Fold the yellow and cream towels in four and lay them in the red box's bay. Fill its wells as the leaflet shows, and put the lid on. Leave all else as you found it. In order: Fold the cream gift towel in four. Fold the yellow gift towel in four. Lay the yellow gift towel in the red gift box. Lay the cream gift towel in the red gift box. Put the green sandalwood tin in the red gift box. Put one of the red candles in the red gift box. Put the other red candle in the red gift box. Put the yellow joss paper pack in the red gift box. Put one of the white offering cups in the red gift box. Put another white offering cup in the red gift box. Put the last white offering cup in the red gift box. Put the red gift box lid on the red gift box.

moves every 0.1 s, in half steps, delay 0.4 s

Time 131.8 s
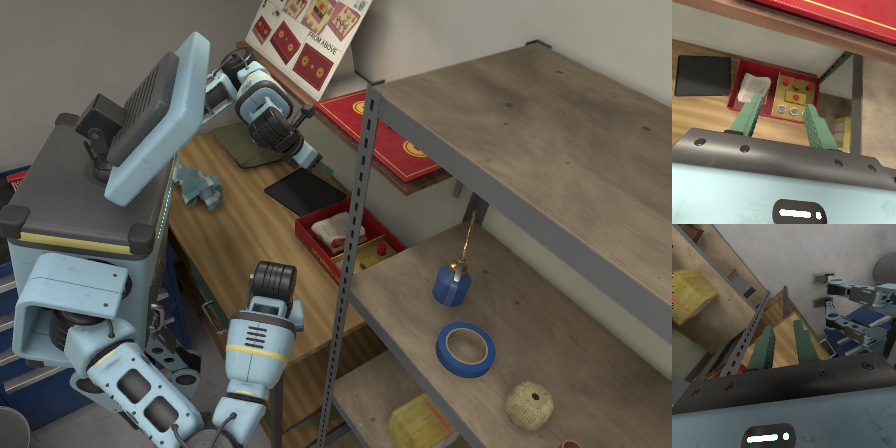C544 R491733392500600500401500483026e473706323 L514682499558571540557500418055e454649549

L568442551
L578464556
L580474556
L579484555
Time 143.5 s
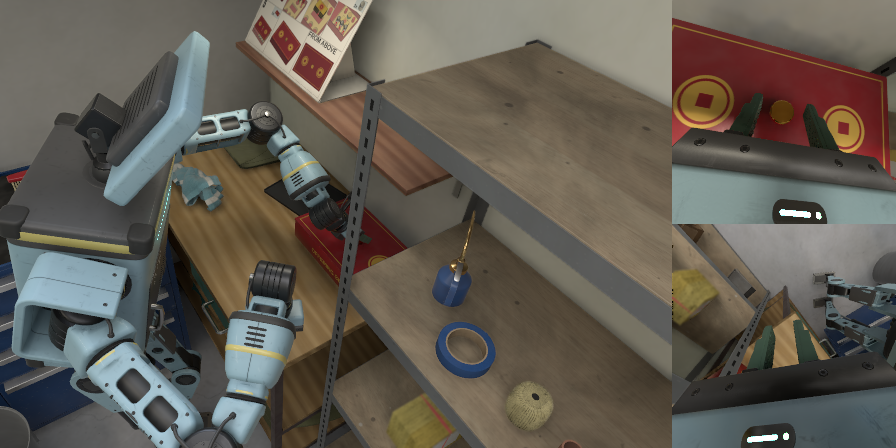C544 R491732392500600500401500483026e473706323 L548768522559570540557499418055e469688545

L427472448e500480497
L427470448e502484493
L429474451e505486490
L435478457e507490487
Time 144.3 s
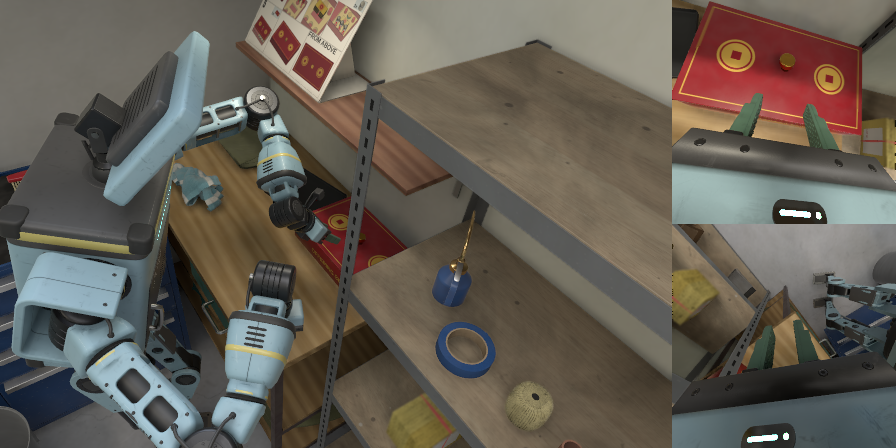C544 R491733392500600500401500483026e473706323 L520753502559570540557499418055e468679546

hold
hold
hold
hold
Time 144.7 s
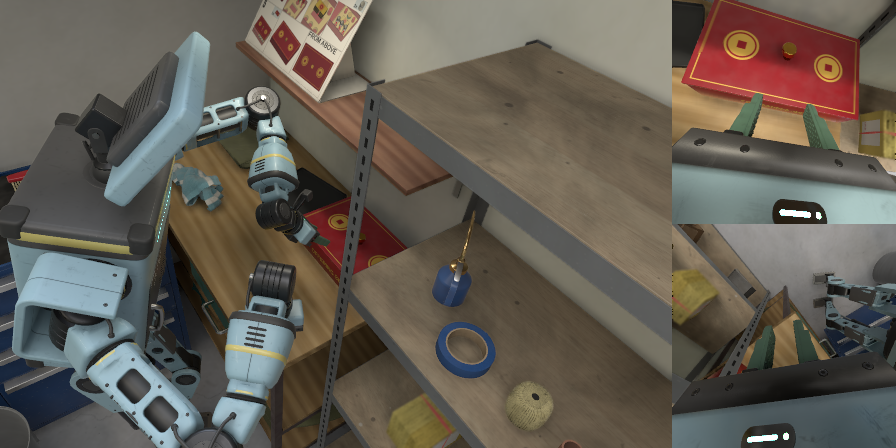C544 R491732392500600500401500483026e473706323 L516752499559570540557499418055e469679544

hold
hold
hold
hold
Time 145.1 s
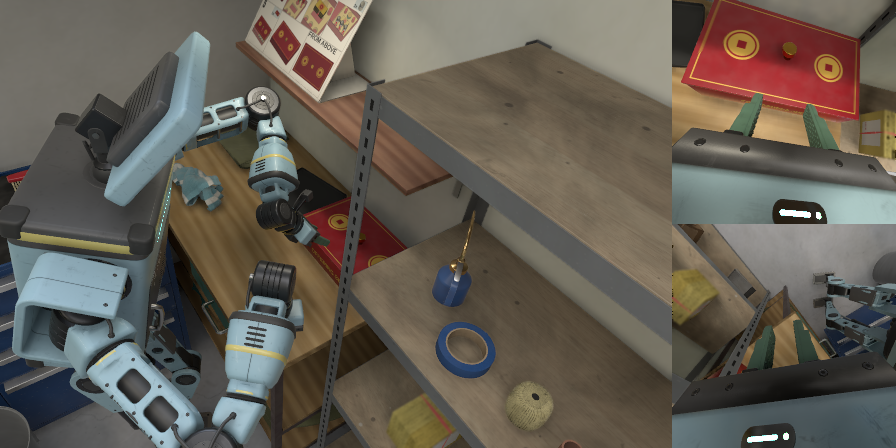C544 R491732392500600500401500483026e473706323 L516752499559570540557499418055e469679544

hold
hold
hold
hold
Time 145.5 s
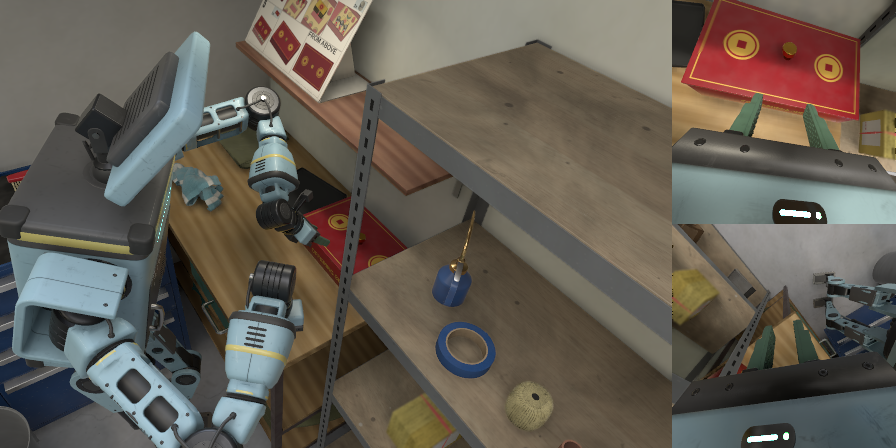C544 R491732392500600500401500483026e473706323 L516752499559570540557499418055e469679544

done
